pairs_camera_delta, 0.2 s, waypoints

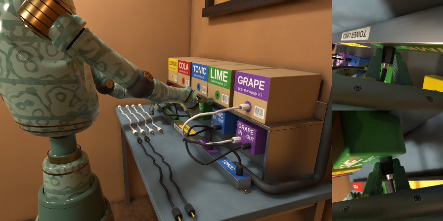R 157 18 1161, 32 37 87, 22 87 -45, 20. L 53 32 1287, 71 63 -31, 56 -24 79, 20. Base. Camera 1253, -1 -96 -28

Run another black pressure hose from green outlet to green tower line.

R: position x=+6 y=+3 z=+3 rotation rx=-0.3 ry=+0.5 rz=+0.2 grip=+14 | L: position x=+4 y=+3 z=+3 rotation rx=+0.5 ry=-0.4 rz=-0.1 grip=+11 | base forward=+0 left=+1 turn_left=+0.0
